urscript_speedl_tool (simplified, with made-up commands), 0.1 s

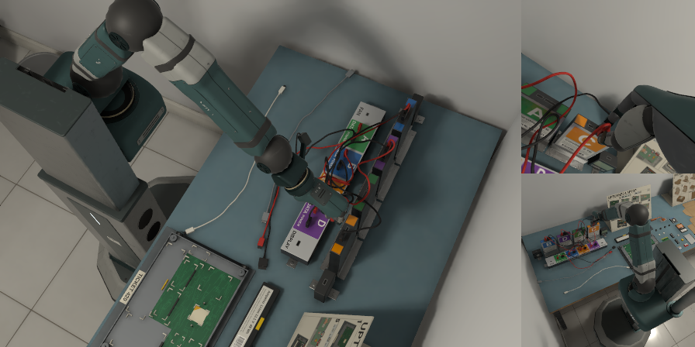R 71 1223 502, 11 99 1, 80 -8 -60, 0, tips 10 38 124, 17 54 126, 7 45 64. Base. Camera 1431, -7 89 45, 100 7 0

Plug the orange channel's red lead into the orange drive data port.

speedl(in_tool([-0.016, -0.012, 0.000, -0.08, 0.30, 0.53]), a=5)
rq_move(255)
set_thumb([0.000, 0.000, 0.000])
set_index([0.000, 0.000, 0.000])
set_middle([0.000, 0.000, 0.000])
set_base([0.000, 0.000, 0.00])
